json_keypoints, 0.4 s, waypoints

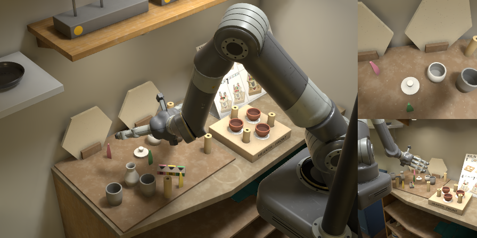R 638 108 169, 82 -16 -55, -22 -98 -3, 152, tips 0 -120 156, 30 119 160, 0 117 161, -30 115 165. Base. Camera -350 920 1163, 58 -55 -60, -69 -73 1
{"arm": {"points": [539.5, 127.4, 234.8, 656.3, 191.7, 171.2, 619.1, 23.6, 166.1], "thumb": [0.0, -119.7, 155.8], "index": [30.3, 118.7, 160.3], "middle": [0.0, 117.3, 160.7], "ring": [-30.3, 114.8, 165.3]}, "base": [0.0, 0.0, 0.000]}

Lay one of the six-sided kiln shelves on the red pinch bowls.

{"arm": {"points": [561.8, 218.1, 185.1, 676.7, 281.4, 117.1, 669.2, 117.7, 170.3], "thumb": [0.0, -119.6, 155.9], "index": [30.3, 118.7, 160.2], "middle": [0.0, 119.1, 159.4], "ring": [-30.3, 120.2, 159.9]}, "base": [-0.2, 0.0, 0.000]}
